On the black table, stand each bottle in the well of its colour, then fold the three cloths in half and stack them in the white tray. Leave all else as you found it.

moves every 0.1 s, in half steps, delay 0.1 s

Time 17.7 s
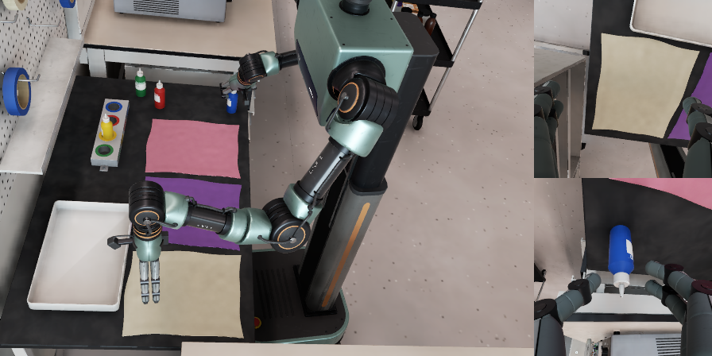C547 R516796618484584552404500471046t500468646i512531646m488531647e598730615 L471770420500600500483500599126t500575645i512426647m488426647e545738433

R496532519t500501500i500501500m500500501
R498526517t500499500i500499500m500501500
R498514511m500501500
hold
hold
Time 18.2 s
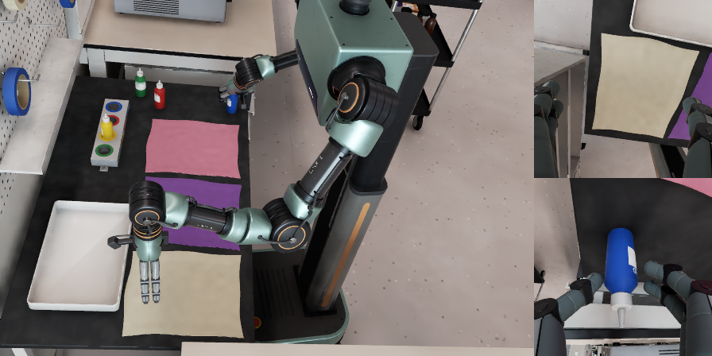C547 R515804623485584552404501471044t500469646i512530646m488530647e595730618 L471770420500600500483500599126t500575645i512426647m488426647e545738433

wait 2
Rt500504500i500496500m500495500
Rt500505500
Rt500505500i500496500m500494500
Rt500505500i500496500m500495500
Rt500505500i500496500m500494500
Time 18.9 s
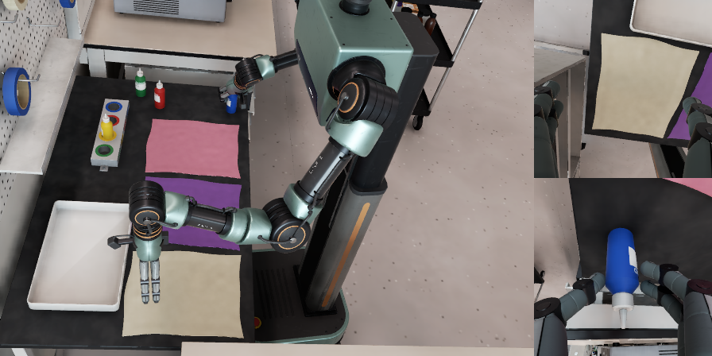C547 R515804623484584552404501471036t500473646i512526646m488526647e595730618 L471770420500600500483500599126t500575645i512426647m488426647e545738433

Rt500502500i500496500m500494500
Rt500499500i500496501m500499500
Ri500496500m500500499
Rt500505499i500499500m500496499
Rt500510497i500498498m500493498
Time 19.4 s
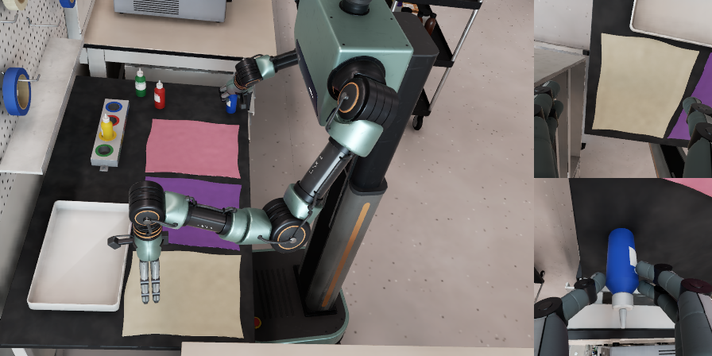C547 R515804623484584552404501471032t500473646i512521647m488523647e595730618 L471770420500600500483500599126t500575645i512426647m488426647e545738433

R502494500t500511497i500497498m500492498
R502472500i500495498
R500444500m500492498
R496416499
R487398497i500494499m500491498
